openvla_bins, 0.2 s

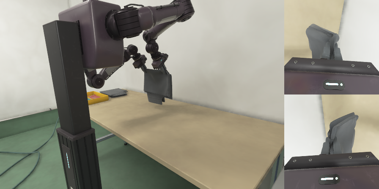R 163 -160 1205, 48 67 57, -57 73 -38, 8. L 28 -188 1351, 48 67 57, 57 -73 38, 8. Base. Camera 455, -5 -97 -24

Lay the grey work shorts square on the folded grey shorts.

133 121 142 131 130 127 10 134 121 143 130 129 128 10 128 128 128
